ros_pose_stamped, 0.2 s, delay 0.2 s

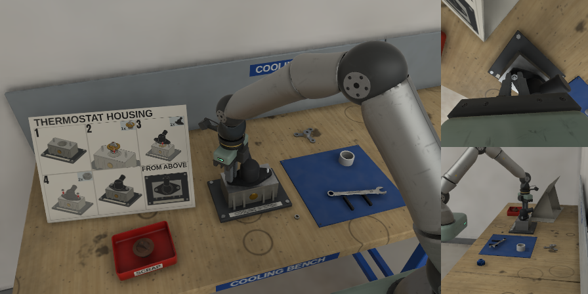R 513 275 952, 0 0 -100, 70 -71 0, 12. Camera -142 477 1657, 73 -19 -66, -26 -96 -1
pose: {position: {x: 0.5129, y: 0.2754, z: 0.9522}, orientation: {x: -0.925, y: -0.380, z: 0.001, w: 0.001}}
gripper: {position: 0.0122}

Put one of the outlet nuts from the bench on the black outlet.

gripper: {position: 0.0272}
